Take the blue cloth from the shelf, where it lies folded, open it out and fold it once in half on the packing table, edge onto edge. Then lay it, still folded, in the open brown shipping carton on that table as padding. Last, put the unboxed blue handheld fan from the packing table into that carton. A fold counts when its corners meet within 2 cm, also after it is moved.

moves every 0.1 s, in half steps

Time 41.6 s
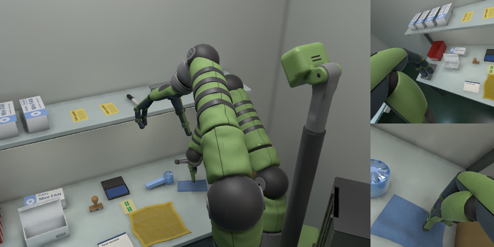C532 R513807613508600497499503600000t516536646i515547643m506535571e545662580 L488641474500600500594500467118t515527641i523390644m506390644e525617374

R499502522497496500500t499491501i500508501m500498504
R497510535496496499500t499484501i500515501m500500506
R495518541493494500500t499483500i500516501m500501506
R497524535m500501505
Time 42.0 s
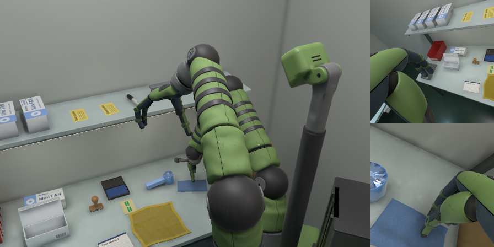C532 R513808618509599494497506600009t517523647i515561644m506534576e545664581 L488641474500600500594500467118t515527641i523390644m506390644e525617374

R499526522i500504500m500500504
R501520508
Ri500499500m500500503
Rm500500503
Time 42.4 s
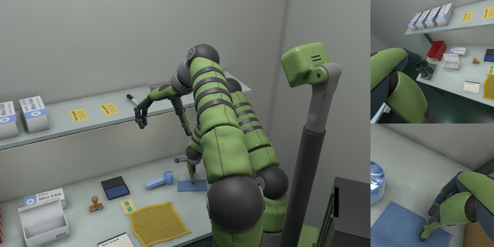C532 R512812621509599493496507600015t517519647i515565644m506534579e545667583 L488641474500600500594500467118t515527641i523390644m506390644e525617374

Rm500500503
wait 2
R501498496
R501502496
R500506497t499498499
